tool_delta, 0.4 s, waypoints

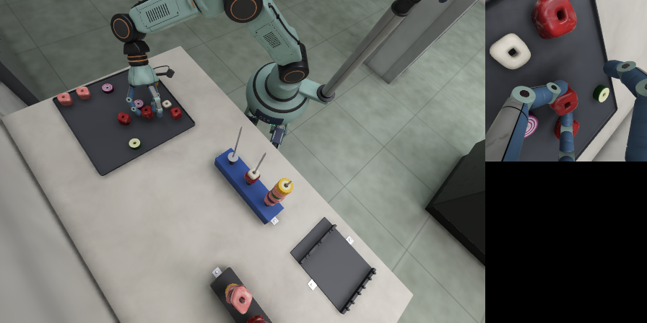R -213 699 505, 19 82 -55, -37 -46 -81, 57, tips 0 -7 146, 50 29 147, -38 23 147. Base. Camera 743, 15 90 42, 99 -16 0

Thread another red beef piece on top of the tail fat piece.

R574543449503489518486t500504498i500500500m509494498 B500500500
